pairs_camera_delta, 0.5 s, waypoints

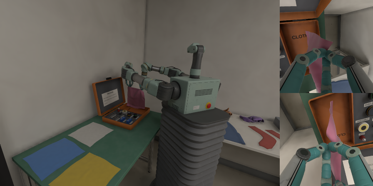R 23 -49 1377, -14 92 37, -94 -1 -34, 0, tips 0 -5 148, 9 6 147, -6 4 148. L -111 -87 1434, 3 77 64, 0 -64 77, 0, tips 0 4 147, 8 -3 148, -7 -4 149. Base. Camera 622, 4 -96 -28

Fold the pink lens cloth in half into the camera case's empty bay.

R: position x=-19 y=+10 z=-27 rotation rx=-1.6 ry=-0.3 rz=+0.6 grip=+3 thumb thumb_x=+0 thumb_y=+14 thumb_z=-8 index index_x=-16 index_y=-10 index_z=-10 middle middle_x=+16 middle_y=-9 middle_z=-11 | L: position x=-18 y=+11 z=-26 rotation rx=-2.9 ry=-0.5 rz=+1.3 grip=+6 thumb thumb_x=+0 thumb_y=-13 thumb_z=-7 index index_x=-18 index_y=+8 index_z=-11 middle middle_x=+19 middle_y=+11 middle_z=-12 | base forward=+0 left=+0 turn_left=+0.0
